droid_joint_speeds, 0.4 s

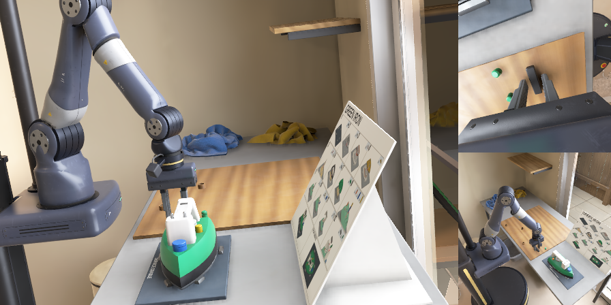R joints 28 34 110 0 37 62, 372 -164 829, 0 1 -100, -100 1 0, 30. Torso joints 467. Base. Camera 591 -1496 1269, -6 97 -22, 99 3 -12

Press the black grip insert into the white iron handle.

[0.00, 0.01, 0.00, 0.00, -0.01, 0.00, 0.73, 0.000, 0.000, 0.000, 0.000]
